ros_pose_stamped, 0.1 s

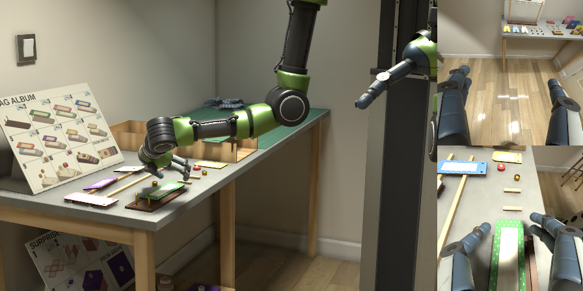R 326 -511 44, -67 -32 -67, -54 83 14, 66, tips 0 -42 146, 12 41 146, -12 41 147. L 489 418 395, 76 31 -57, 38 -92 1, 126, tips 0 75 145, 12 -74 147, -12 -74 147. Base. Camera 1221 942 547, -57 -78 -24, -81 59 0
right_pose: {position: {x: 0.3262, y: -0.5110, z: 0.0437}, orientation: {x: 0.285, y: -0.867, z: 0.054, w: 0.405}}
right_gripper: {position: 0.0657}
right_thumb: {thumb_x: 0.0000, thumb_y: -0.0419, thumb_z: 0.1456}
right_index: {index_x: 0.0115, index_y: 0.0409, index_z: 0.1465}
right_middle: {middle_x: -0.0115, middle_y: 0.0408, middle_z: 0.1465}
left_pose: {position: {x: 0.4895, y: 0.4184, z: 0.3950}, orientation: {x: -0.868, y: -0.175, z: -0.458, w: 0.085}}
left_gripper: {position: 0.1261}
left_thumb: {thumb_x: 0.0000, thumb_y: 0.0752, thumb_z: 0.1454}
left_index: {index_x: 0.0115, index_y: -0.0741, index_z: 0.1465}
left_middle: {middle_x: -0.0115, middle_y: -0.0741, middle_z: 0.1465}
base: {forward: 0.0000, left: 0.0000, turn_left: 0.000}

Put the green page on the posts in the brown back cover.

right_pose: {position: {x: 0.3218, y: -0.5134, z: 0.0262}, orientation: {x: 0.287, y: -0.867, z: 0.059, w: 0.404}}
right_gripper: {position: 0.0658}
right_thumb: {thumb_x: 0.0000, thumb_y: -0.0417, thumb_z: 0.1454}
right_index: {index_x: 0.0115, index_y: 0.0408, index_z: 0.1466}
right_middle: {middle_x: -0.0115, middle_y: 0.0407, middle_z: 0.1466}
left_pose: {position: {x: 0.4895, y: 0.4185, z: 0.3950}, orientation: {x: -0.868, y: -0.175, z: -0.458, w: 0.085}}
base: {forward: 0.0001, left: 0.0000, turn_left: 0.000}
